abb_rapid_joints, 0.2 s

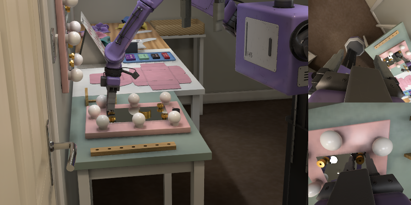R joints 127 21 -13 90 8 -32 -7, 525 -438 53, 12 -2 -99, -16 -99 0, 35. L joints 154 40 59 98 94 123 -146, 420 180 453, 0 0 -100, 46 -89 0, 94. Torso joints 765. Base. Camera 968 1364 662, -31 -90 -31, -94 33 -2
T_ROB_R: MoveAbsJ [127.2,20.6,-12.9,90.2,8.1,-31.8,-6.7], vmax, fine, tool0;
T_ROB_R: g_MoveTo 35.3;
T_ROB_L: MoveAbsJ [153.9,39.9,58.6,98.5,94.3,122.8,-146.2], vmax, fine, tool0;
T_ROB_L: g_MoveTo 94.0;
Set_torso [764.6];
Set_base [0.0,0.0,0.0];

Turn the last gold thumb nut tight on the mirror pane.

T_ROB_R: MoveAbsJ [123.8,19.4,-12.4,83.7,10.9,-43.9,-1.8], vmax, fine, tool0;
